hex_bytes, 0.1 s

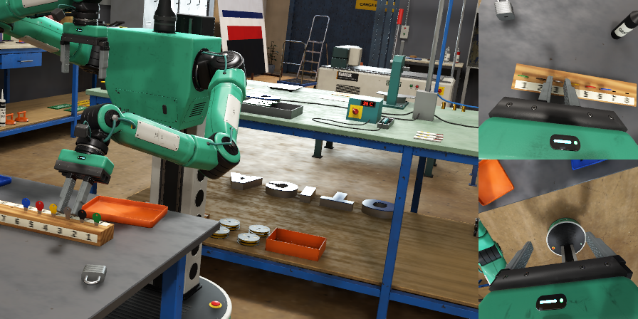R -393 207 1679, 0 100 0, -91 0 41, 110. L -315 444 1259, -18 82 -54, -95 0 31, 23. Camera 499, 2 24 97, 100 -9 0

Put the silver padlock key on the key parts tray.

8008008008008008000008047F57FE800800800FF2
